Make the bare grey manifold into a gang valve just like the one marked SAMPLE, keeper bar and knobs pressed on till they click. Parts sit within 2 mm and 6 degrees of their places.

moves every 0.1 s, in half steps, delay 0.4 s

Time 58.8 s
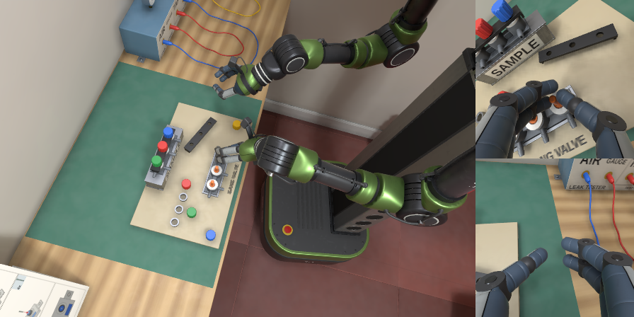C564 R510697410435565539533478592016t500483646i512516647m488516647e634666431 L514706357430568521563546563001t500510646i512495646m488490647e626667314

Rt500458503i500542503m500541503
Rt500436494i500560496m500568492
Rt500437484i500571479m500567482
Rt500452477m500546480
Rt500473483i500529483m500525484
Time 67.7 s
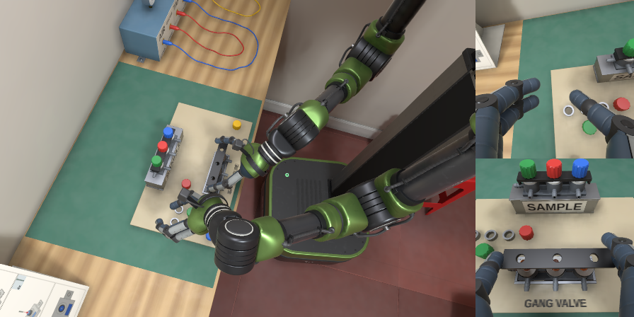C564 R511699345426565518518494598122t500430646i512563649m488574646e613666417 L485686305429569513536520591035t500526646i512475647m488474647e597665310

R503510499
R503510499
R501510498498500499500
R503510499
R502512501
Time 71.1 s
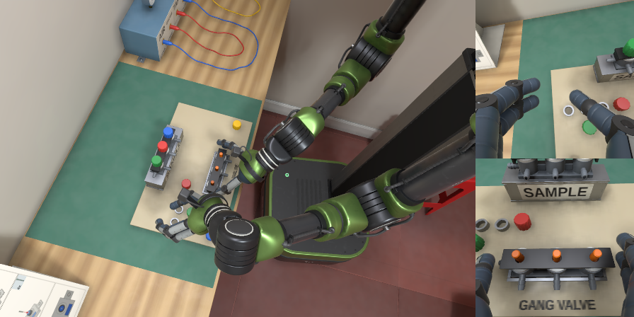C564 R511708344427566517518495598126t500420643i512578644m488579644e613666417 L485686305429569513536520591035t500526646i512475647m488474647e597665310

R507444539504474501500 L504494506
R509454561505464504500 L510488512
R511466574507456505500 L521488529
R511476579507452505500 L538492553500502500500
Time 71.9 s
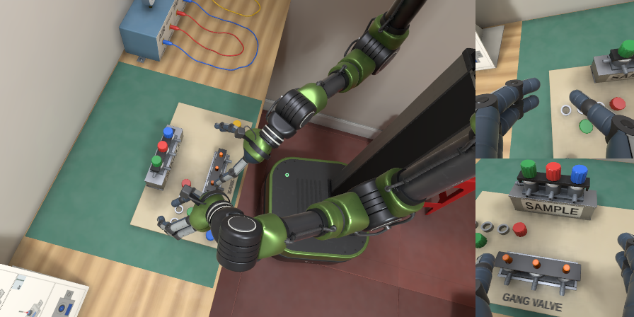C564 R512698353424565504498491600126t500420643i512579644m488579644e618667424 L486685307429569513536520591035t500526646i512475647m488474647e598665310

R511490574507448505500 L577542608503504499500
R509492574507448505500 L576548605
R508494576507448505500 L573556597504502500500
R509496578507448505500 L564562586
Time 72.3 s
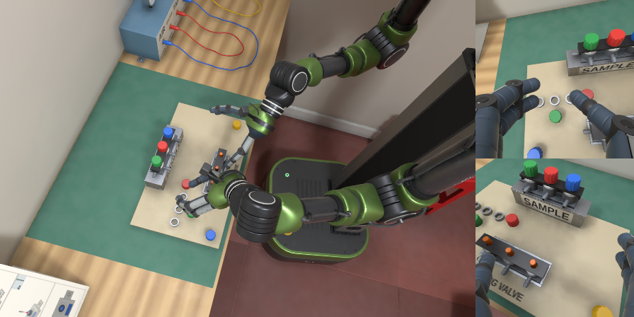C564 R514696364424563486471487595126t500420643i512579644m488579644e626667429 L496687321429569514537519591035t500526646i512475647m488474647e609667315

R509498578507450505500 L550560566504502501500
R507502577507452505500 L533552542502502501500
R507506569507458503500 L519538522
R506510553506468502500
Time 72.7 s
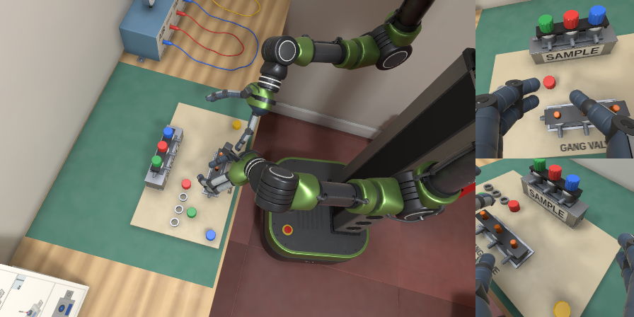C564 R515695376429562467446483583126t500420643i512579644m488579644e629667429 L507695338430569516538518591035t500526646i512475647m488474647e623667317

R505508534504480501500
hold
hold
L502498501
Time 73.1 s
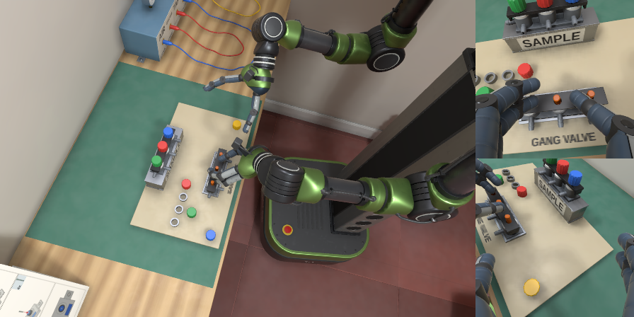C564 R516695387438561452428479566126t500420643i512579644m488579644e625667427 L512703344430569517539517591035t500526646i512475647m488474647e631666316

hold
hold
hold
R502500501
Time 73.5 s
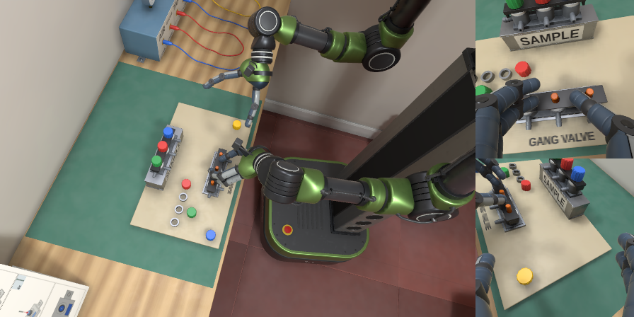C564 R517696390441562448424478561126t500420643i512579644m488579644e622667427 L513703345430569517539517591035t500526646i512475647m488474647e631666316

R500502500
hold
hold
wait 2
R503498499 L502502501
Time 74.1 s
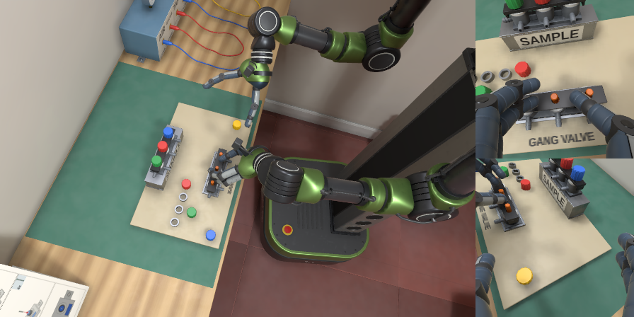C564 R517696390441562448424478561126t500420643i512579644m488579644e622667427 L513703345430569517539517591035t500526646i512475647m488474647e631666316

L502506501
L502510501
L502512501
L503514499
L503516499
L503520499t500501500
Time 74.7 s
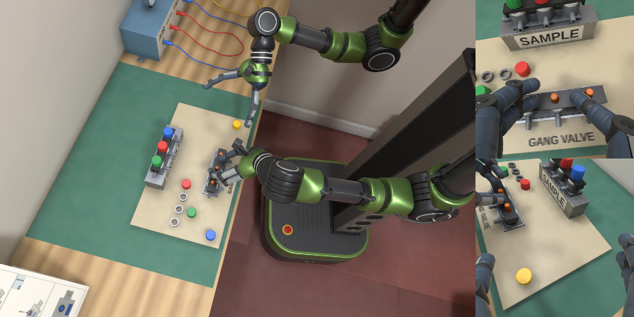C564 R517696390441562448424478561126t500420643i512579644m488579644e622667427 L512704345430569517539517591035t500526646i512475647m488474647e631666316

L503524499
L503528499
L503532497t500503501m500501500
L501534496
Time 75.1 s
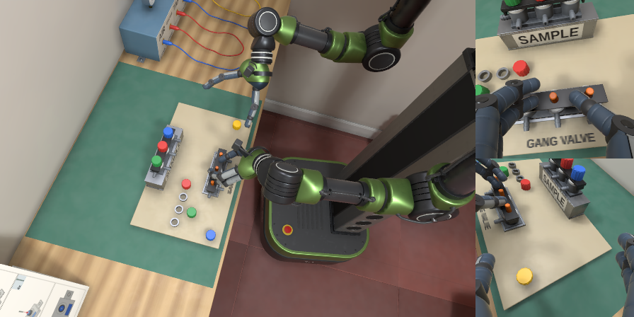C564 R517696390441562448424478561126t500420643i512579644m488579644e622667427 L512705345429568517539517591034t500525645i512475647m488474647e631666316

L501538496t500504502m500502500
L498502499500500500500t500505502
L499500497499500497500m500503500
L499502497t500506502
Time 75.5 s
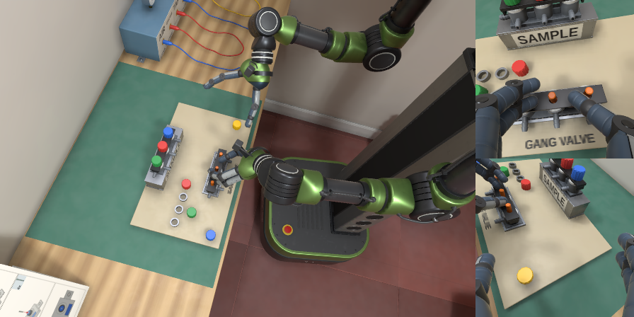C564 R517696390441562448424478561126t500420643i512579644m488579644e622667427 L512705345428567518539517591033t500524644i512475647m488473647e631666316

Lt500506502
Lt500506502m500501500
Lm500499500
L502504501498500499500m500499500
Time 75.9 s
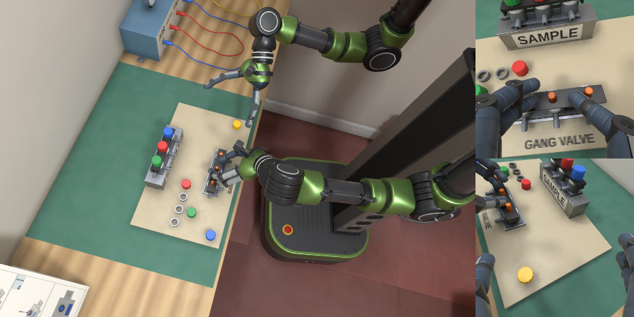C564 R517696390441562448424478561126t500420643i512579644m488579644e622667427 L513705345428567518538517591033t500524645i512475647m488473647e632666316

L502484501497500497500
L502460501
L502452501
L503460499t500498499
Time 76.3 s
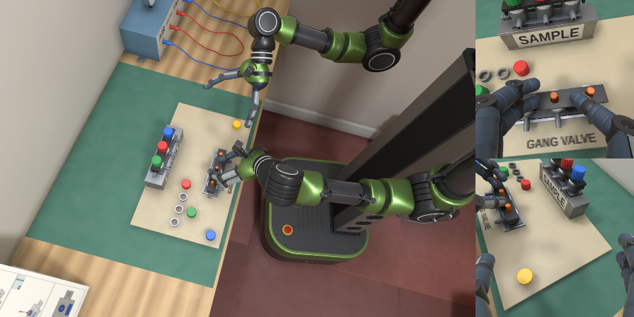C564 R517696390441562448424478561126t500420643i512579644m488579644e622667427 L512705345429568518539517591034t500526646i512475647m488475647e632666316

Lt500496499
hold
Lt500498499
hold
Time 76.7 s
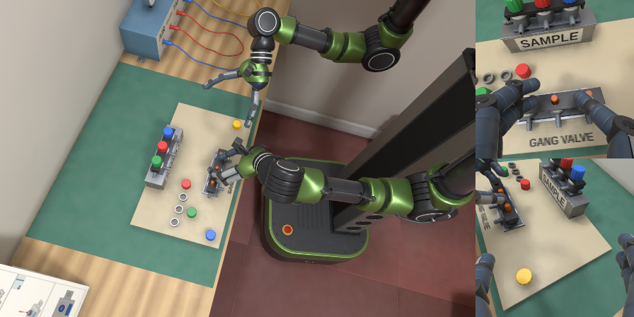C564 R517696390441562449424478561126t500420643i512579644m488579644e622667427 L512701345430569517539517590039t500531647i512475647m488475647e631666316

hold
L502490501
L502476501
L493470497500490500500
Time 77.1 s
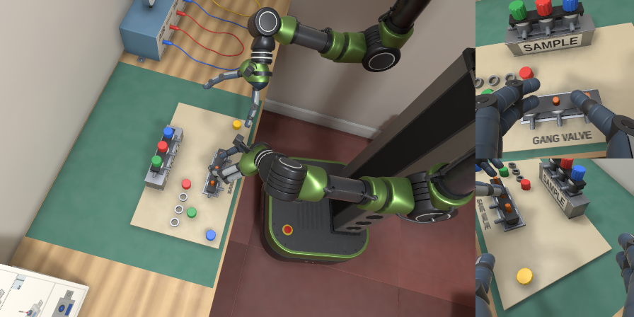C564 R517696390441562449424478561126t500420643i512579644m488579644e622667427 L512699345430569517539517590035t500527645i512475647m488475647e631666316

L479474492497476501500
L466488489497462501500
L458500487496454500500
L454508485496448500500
L454514485495446502500
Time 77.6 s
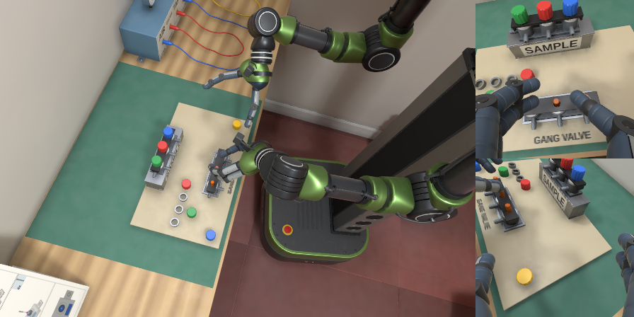C564 R517696390441562448424478561126t500420643i512579644m488579644e622667427 L512696345430569517538517591035t500527645i512475647m488475647e630666316

L454516485495446502500
L456520486495446502500
L456522486495448502500
L455522488497450503500
